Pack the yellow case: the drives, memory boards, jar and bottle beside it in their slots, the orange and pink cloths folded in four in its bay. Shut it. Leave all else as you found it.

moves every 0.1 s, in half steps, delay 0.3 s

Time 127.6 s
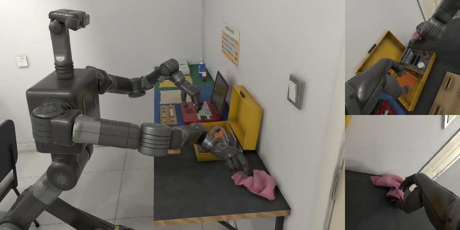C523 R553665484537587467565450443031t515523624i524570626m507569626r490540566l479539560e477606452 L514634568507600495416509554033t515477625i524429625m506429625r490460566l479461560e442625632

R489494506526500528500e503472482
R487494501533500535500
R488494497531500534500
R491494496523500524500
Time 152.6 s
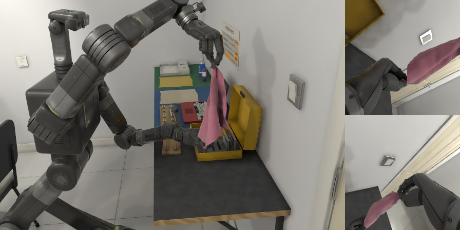C523 R527556479514599491569483430000t517549621i524555624m506554624r490543556l478542551e453533444 L521630485509489401400500491000t513462625i523453625m502451626r490459557l479459552e433667572

R490526433519494486500 L504438543549514500500
R489530442519492486500 L506440539548516498500
R489536448520492489500 L506442533550518494500
R490542455520492489500 L508442527551518490500
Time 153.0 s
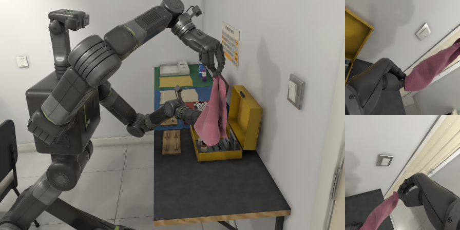C523 R526561467523597503571486431000t517549621i524555624m506554624r490543556l478542551e449537426 L522620493501520402400501499000t513461625i523453625m502451626r490458556l478458551e447658584

R490548461519490490500 L510442519550520488500
R490552466519490490500 L511444515549522485500
R489552468519490490500 L510446513546522486500
R490550470519490490500 L510450513545520486500
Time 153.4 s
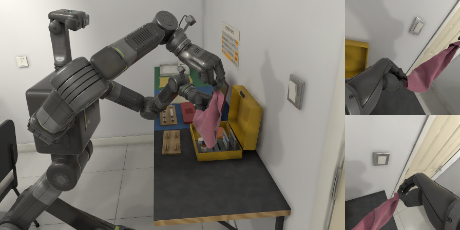C523 R525568457530594517574488433000t517549621i524555624m506554624r490543556l478542551e443545409 L523611500493551415401503511000t513461625i523453625m502451626r490457556l478458551e464640593

R490552470519490490500 L510448513545520486500
R490554472519490490500 L508448512547522485500
R490554477519490490500e458554455 L508450507545522484500
R492552484519490490500e461550463 L509454504542522480500
